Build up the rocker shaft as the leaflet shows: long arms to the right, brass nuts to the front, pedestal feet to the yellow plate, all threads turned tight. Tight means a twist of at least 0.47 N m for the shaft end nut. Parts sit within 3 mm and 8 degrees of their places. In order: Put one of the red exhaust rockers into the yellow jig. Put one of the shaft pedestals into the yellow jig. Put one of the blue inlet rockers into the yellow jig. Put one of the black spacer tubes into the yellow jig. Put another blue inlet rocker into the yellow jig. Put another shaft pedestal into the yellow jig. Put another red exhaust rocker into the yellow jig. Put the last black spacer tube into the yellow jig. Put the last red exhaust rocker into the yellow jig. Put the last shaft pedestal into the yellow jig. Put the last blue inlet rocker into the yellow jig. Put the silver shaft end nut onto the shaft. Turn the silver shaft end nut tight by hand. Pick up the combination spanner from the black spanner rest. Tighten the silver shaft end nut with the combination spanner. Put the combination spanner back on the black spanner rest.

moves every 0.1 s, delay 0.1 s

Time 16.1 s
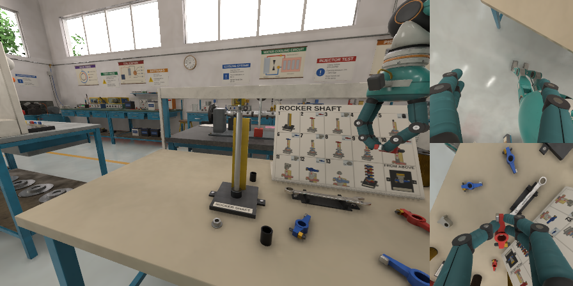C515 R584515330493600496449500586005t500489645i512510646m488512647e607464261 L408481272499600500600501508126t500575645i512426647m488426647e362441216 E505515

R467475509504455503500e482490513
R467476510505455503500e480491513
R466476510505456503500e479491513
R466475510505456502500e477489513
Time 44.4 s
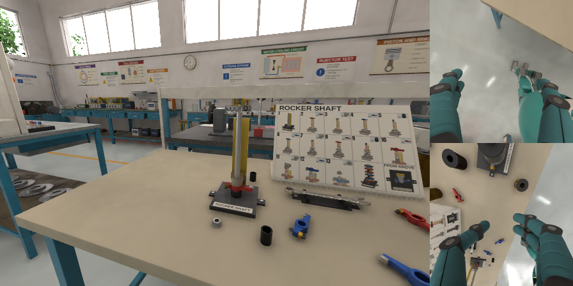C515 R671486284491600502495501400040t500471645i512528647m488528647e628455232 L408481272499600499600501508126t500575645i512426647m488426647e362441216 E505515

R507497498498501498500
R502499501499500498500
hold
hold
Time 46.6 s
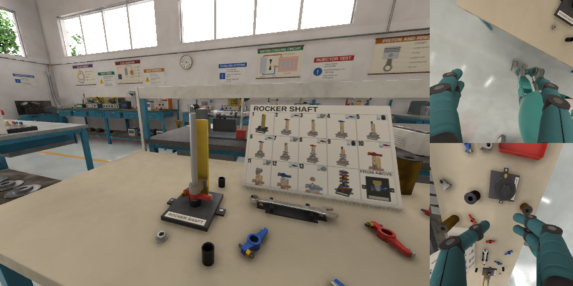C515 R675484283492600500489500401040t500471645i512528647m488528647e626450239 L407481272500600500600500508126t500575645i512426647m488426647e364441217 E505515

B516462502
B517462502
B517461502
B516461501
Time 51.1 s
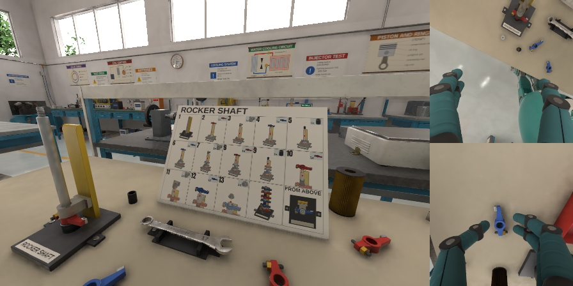C515 R675551283492600501489500401036t500473645i512527647m488526647e631485227 L408481272499600500600501508126t500575645i512426647m488426647e362441216 E505515

R500514503t500505500i500495500m500495500
R501516503t500503499i500498499m500497499
R501515502t500509497i500493498m500492498
R500513501t500502499i500498499m500497499
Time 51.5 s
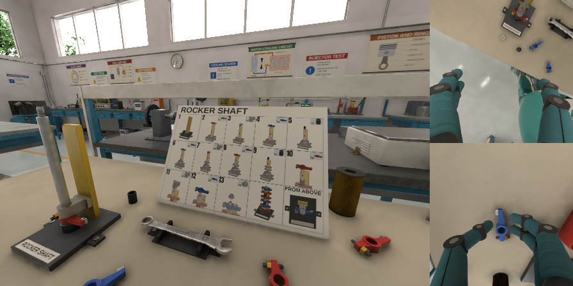C515 R675556284492600501489500401027t500478645i512522647m488521647e629487231 L408481272499600500600501508126t500575645i512426647m488426647e362441216 E505515

R500510500t500508498i500493498m500493498
R500507500t500499501i500500501m500500501
Rt500505499i500496499m500496499
Rt500495503i500503502m500505502
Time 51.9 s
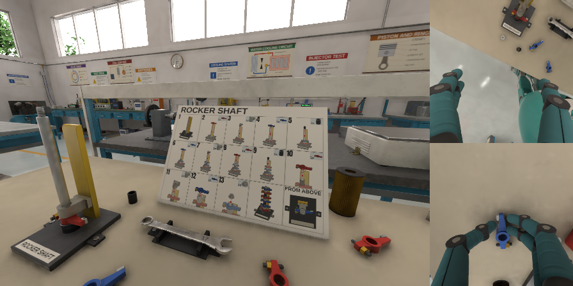C515 R675561284492600501489500401016t500483644i512517645m488516646e627490233 L408481272499600500600501508126t500575645i512426647m488426647e362441216 E505515

Rt500496502m500504501
Rt500495502
hold
R500501500i500501500
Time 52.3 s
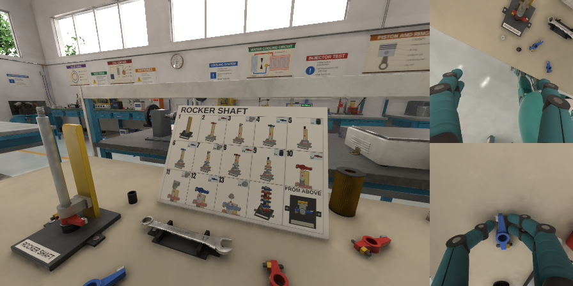C515 R675561284492600501489500401023t500479646i512519647m488520647e627490233 L407481272499600500600501508126t500575645i512426647m488426647e362441216 E505515

R500502500
R500503500
R500500500
Rt500499500
hold
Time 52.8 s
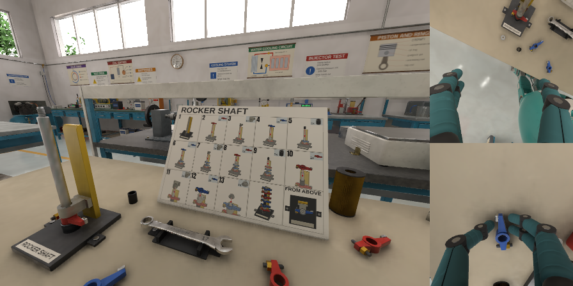C515 R676561284492600501489500401023t500479646i512520647m488520647e627490233 L407481272500600500600501508126t500575645i512426647m488426647e362441216 E505515

hold
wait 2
Rt500505500i500495500m500495500
hold
Rt500505500i500495500m500495500
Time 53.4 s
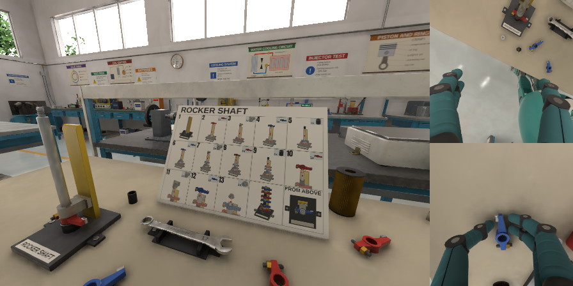C515 R676561284492600501489500401020t500481646i512518647m488518647e627490233 L408481272499600500600501508126t500575645i512426647m488426647e362441216 E505515

Rt500505500i500495500m500495500
Rt500505500i500495500m500495500
Rt500505500i500495500m500499500
Rt500499500i500495500
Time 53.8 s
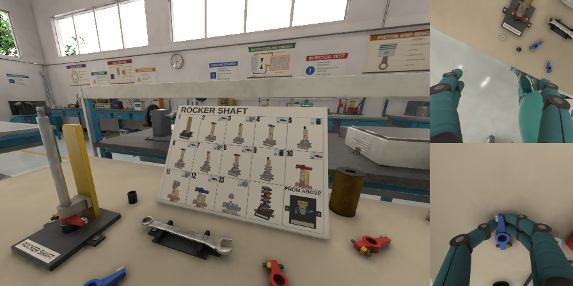C515 R675561284492600501489500401011t500486646i512513647m488514647e627490233 L407481272499600500600501508126t500575645i512426647m488426647e362441216 E505515

Rt500501499i500499499m500498499
Rt500511495i500492497m500489496
Rt500523489i500485493m500481493
Rt500530482i500478489m500476488
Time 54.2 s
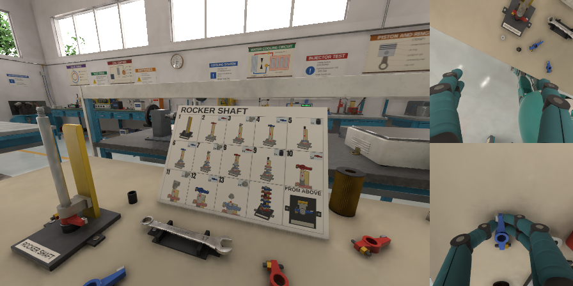C515 R675561284492600501489500401007t500487645i512510646m488513647e627490233 L408481272499600500600501508126t500575645i512426647m488426647e362441216 E505515

Rt500529483
R500499500m500476488
R500496500t500523487i500482491m500480490
R500492500t500519490i500485493m500483492
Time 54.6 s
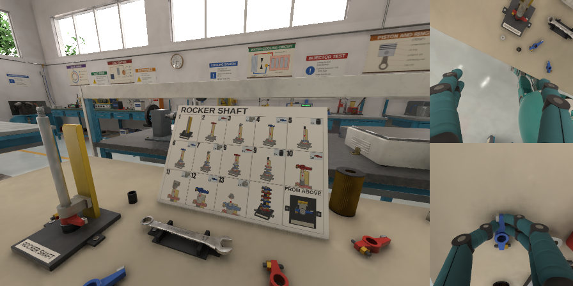C515 R675561284492600501489500401005t500489645i512510646m488512647e627490233 L408481272499600500600501508126t500575645i512426647m488426647e362441216 E505515

R500488499
R500487500
R500487500t500521489i500484492m500481491
R500490500t500524487i500481491m500479490
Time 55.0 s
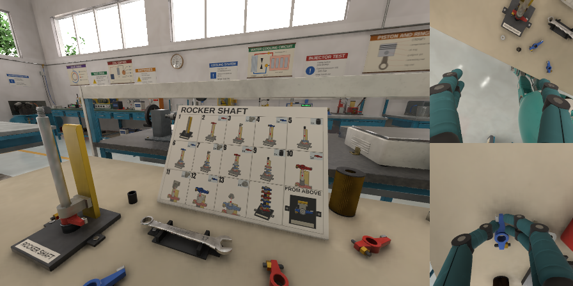C515 R676557284492600501489500401006t500489645i512510646m488512647e628488231 L408481272499600500600501508126t500575645i512426647m488426647e362441216 E505515

Rt500526485i500479490m500477489
Rt500527484i500478489m500476488
hold
hold
R494497501500498500500
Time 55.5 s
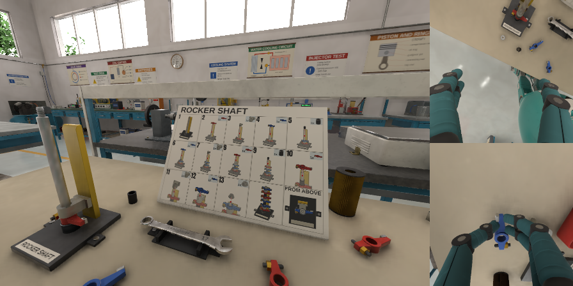C515 R676554284492600501489500401005t500489645i512510646m488512647e629487230 L407481272499600500600501508126t500575645i512426647m488426647e362441216 E505515

R486493503501494500500
R474487506502487500500
R463482508502479501500
R453478509502471501500
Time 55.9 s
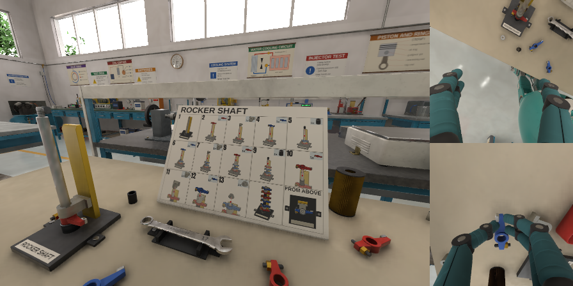C515 R667550286493600501504501400005t500489645i512510646m488512647e633484221 L408481272499600500600501508126t500575645i512426647m488426647e362441216 E505515

R446475511503465501500
R444474511503461501500
R445474511503458502500e501487499
R447475512504456502500
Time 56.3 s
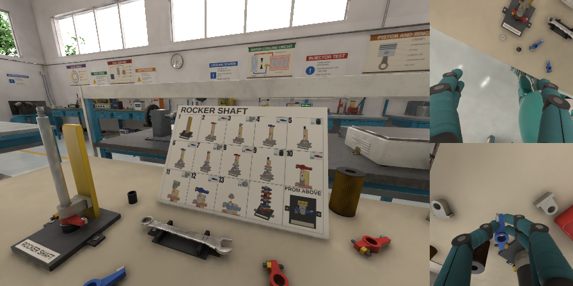C515 R644540290492600501554505416005t500489645i512510646m488512647e635478217 L408481272499600500600501508126t500575645i512426647m488426647e362441216 E505515

R450476511504456501500
R452478510503456501500
R454478510503457501500
R456479510504457502500
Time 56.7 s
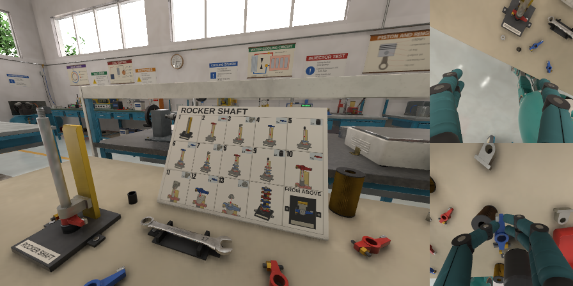C515 R622530294492600500595508468005t500489645i512510646m488512647e634477221 L408481272499600500600501508126t500575645i512426647m488426647e362441216 E505515

R457480509504457502500
R458481509504457501500
R458481509504457500500
R459481508504456501500
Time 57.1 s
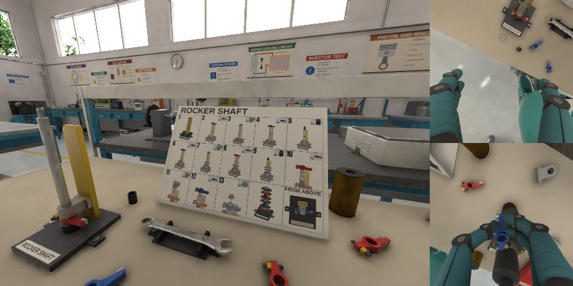C515 R604522298490600501594509533005t500489645i512510646m488512647e630478229 L408481272499600500600501508126t500575645i512426647m488426647e362441216 E505515

R459482508503457501500
R459483508504457500500e488493525
R459483509504456500500e487489525
R459484508504456501500e486487524
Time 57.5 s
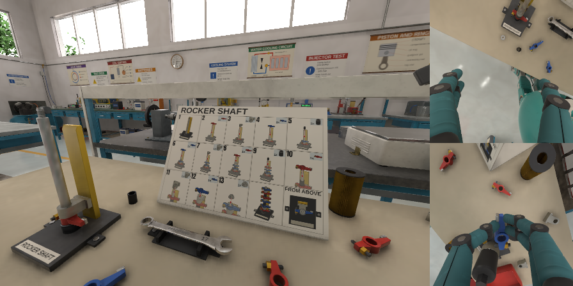C515 R586514302490600500554505584005t500489644i512510646m488512647e625476240 L408481272499600500600501508126t500575645i512426647m488426647e362441216 E505515

R459485508504457501500e484489525
R459485508504457501500e482491525
R459486508504457501500e481489525
R459486508505457501500e479490525
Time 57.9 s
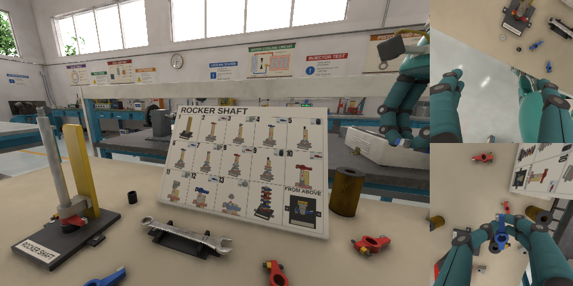C515 R568508305489599499491499600005t500489644i512510646m488512647e617471251 L408481272499600500600501508126t500575645i512426647m488426647e362441216 E505515

R457488508505457501500e477488524
R457488509505457501500e474488524
R456487509505457501500e471492525
R455489508505456501500e468492524
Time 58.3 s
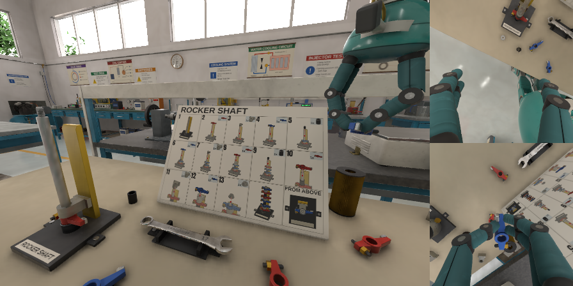C515 R549502309488599499432492573005t500489644i512510646m488512647e606467262 L407481272499600500600501508126t500575645i512426647m488426647e362441216 E505515

R454488508506457500500t500526485m500475487e468486521
R453486509506457500500e464486521
R452489509505457501500e460492521
R449487510506457501500
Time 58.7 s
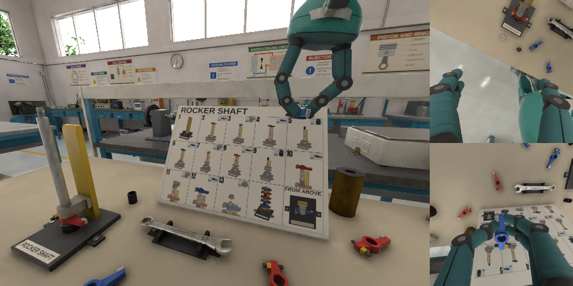C515 R529497313488599499402488515005t500489645i512510646m488512647e590462272 L408481272499600499600501508126t500575645i512426647m488426647e362441216 E505515

R447486510506457501500
R445487510506457501500
R443485511506458501500
R442485511505461500500
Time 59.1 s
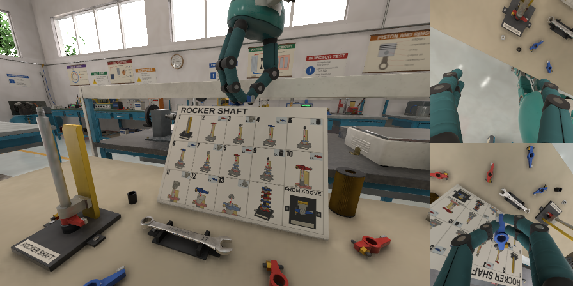C515 R505491318486599499413488452005t500489645i512510646m488512647e567458278 L408481272499600500600501508126t500575645i512426647m488426647e362441216 E505515

R444486510505465500500
R452488509505473501500
R463490507504481501500
R475493506502488500500
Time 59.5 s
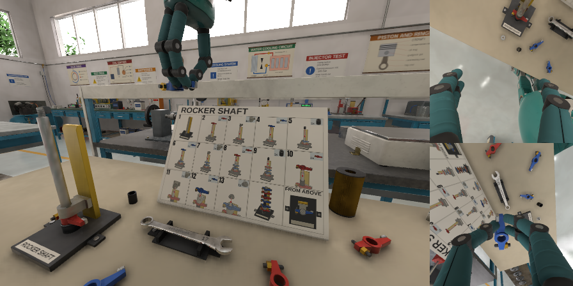C515 R483486322486599499445491417005t500489645i512510646m488512647e542452277 L407481272499600500600501508126t500575645i512426647m488426647e362441216 E505515

R485495504502493500500
R493498502
R498499500501499501500
hold
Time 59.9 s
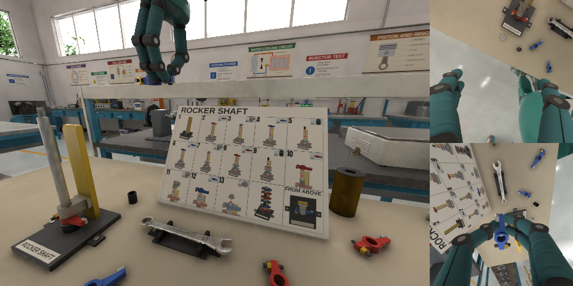C515 R477484323487599499453493412005t500489645i512510646m488512647e536450276 L408481272499600500600501508126t500575645i512426647m488426647e362441216 E505515

hold
R500500500500500500500
B499503500
B498508500
